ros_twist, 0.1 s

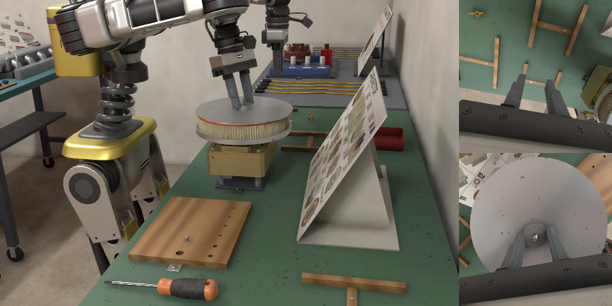R 317 15 198, 23 -13 -96, -49 -87 0, 37. L 355 324 213, 0 0 -100, 2 -100 0, 34. Base. Camera 586 -1163 529, -24 90 -36, 97 24 -4

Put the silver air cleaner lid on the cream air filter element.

right_twist: {linear: {x: 0.000, y: -0.001, z: -0.005}, angular: {x: 0.00, y: 0.00, z: 0.00}}
right_gripper: {position: 0.022}
left_twist: {linear: {x: 0.021, y: 0.046, z: -0.039}, angular: {x: 0.01, y: -0.06, z: 0.04}}
left_gripper: {position: 0.034}
cmd_vel: {linear: {x: 0.000, y: 0.000}, angular: {z: 0.00}}
